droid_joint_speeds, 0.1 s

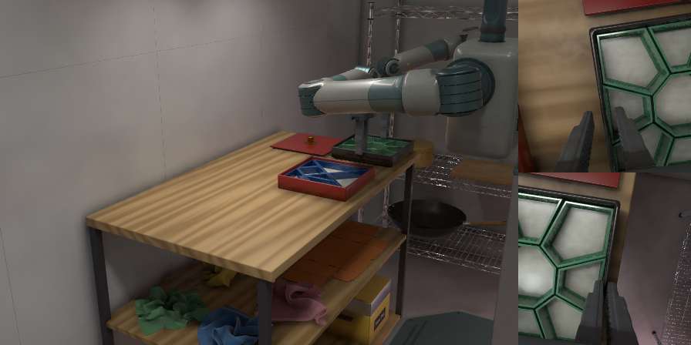R joints 103 71 -116 121 -93 76 50, 480 -406 53, 0 1 -100, 0 -100 -1, 6. L joints 80 -6 -88 92 -100 93 97, 481 -178 51, 0 0 -100, 0 -100 0, 30. Torso joints 633. Base. Camera -257 1650 637, 51 -80 -33, -85 -53 -1

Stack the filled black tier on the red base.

[0.00, 0.00, 0.00, 0.00, 0.00, 0.00, 0.00, 1.00, 0.01, -0.01, 0.01, 0.00, 0.01, 0.01, 0.01, 1.00, 0.000, 0.000, 0.000, 0.00]
